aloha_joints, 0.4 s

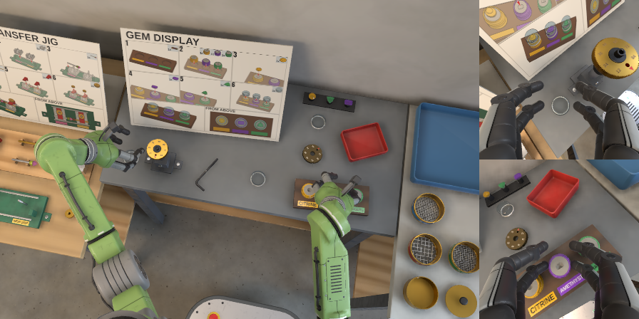R joints -15 -33 66 79 12 -97 162, 539 -152 47, 56 -16 -81, -45 -88 -14, 31, tips 18 -24 146, 18 23 145, -18 27 146, -18 -26 146. L joints 41 -3 65 45 78 -124 61, 537 410 71, 43 -36 -82, -64 -77 0, 49, tips 18 32 147, 18 -32 147, -18 -32 147, -18 32 147. Torso joints 666. Base. Camera 176 40 1301, 30 6 -95, 20 -98 0
[0.718, -0.045, 1.142, 0.788, 1.359, -2.166, 1.057, 0.39, 0.018, 0.032, 0.147, 0.018, -0.032, 0.147, -0.018, -0.032, 0.147, -0.018, 0.032, 0.147, -0.259, -0.572, 1.151, 1.379, 0.208, -1.691, 2.826, 0.25, 0.018, -0.024, 0.146, 0.018, 0.023, 0.145, -0.018, 0.027, 0.146, -0.018, -0.026, 0.146, 0.666, 0.000, 0.000, 0.000]

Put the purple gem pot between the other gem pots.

[0.718, -0.045, 1.141, 0.787, 1.360, -2.165, 1.057, 0.39, 0.018, 0.032, 0.147, 0.018, -0.033, 0.147, -0.018, -0.033, 0.147, -0.018, 0.033, 0.147, -0.305, -0.521, 1.157, 1.310, 0.163, -1.773, 2.857, 0.25, 0.018, -0.025, 0.146, 0.018, 0.023, 0.145, -0.018, 0.024, 0.146, -0.018, -0.024, 0.145, 0.666, 0.000, 0.000, 0.000]
